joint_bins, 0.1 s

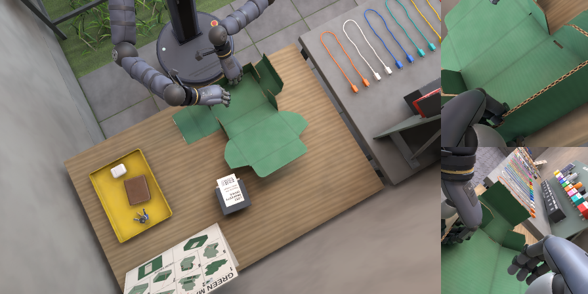R joints 51 30 -30 78 84 -80 -62, 620 -152 148, 21 19 -96, 9 97 21, 34, tips 15 22 124, 21 71 125, 4 71 125, -12 72 122, -28 74 110. L joints 45 7 -67 96 8 -94 71, 520 -43 20, 2 0 -100, -100 -8 -2, 0, tips 17 -45 121, 21 -57 125, 4 -59 125, -12 -60 122, -28 -60 109. Torso joints 675. Base. Camera 927 -303 1174, -14 7 -99, 48 88 0

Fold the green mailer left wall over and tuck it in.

128 127 128 127 128 128 127 90 128 128 128 128 128 128 128 128 128 128 128 128 128 128 128 127 129 128 131 128 127 128 0 128 128 128 128 128 128 128 129 128 128 128 128 128 128 128 128 128 128 128
